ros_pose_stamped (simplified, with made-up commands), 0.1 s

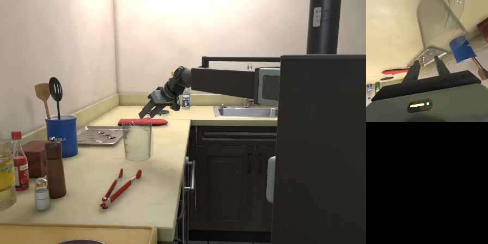R 159 996 173, -12 77 -63, -99 -8 9, 46. Camera -654 -128 410, 66 73 -19, 74 -67 0
pose: {position: {x: 0.1586, y: 0.9957, z: 0.1731}, orientation: {x: -0.651, y: 0.625, z: 0.342, w: 0.261}}
gripper: {position: 0.0461}

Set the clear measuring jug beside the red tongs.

pose: {position: {x: 0.1541, y: 0.9965, z: 0.1519}, orientation: {x: -0.669, y: 0.640, z: 0.304, w: 0.223}}
